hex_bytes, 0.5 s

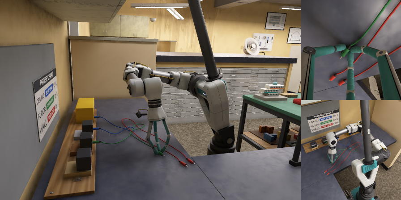R 59 470 857, 15 98 -11, 73 -3 69, 9, tips 0 -21 200, 5 3 200, -6 2 200. Base. Camera 1223, 1 26 96, 100 -3 0

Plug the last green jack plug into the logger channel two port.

8067F6810800800800E0E80091878C69673D72996F735724800800800
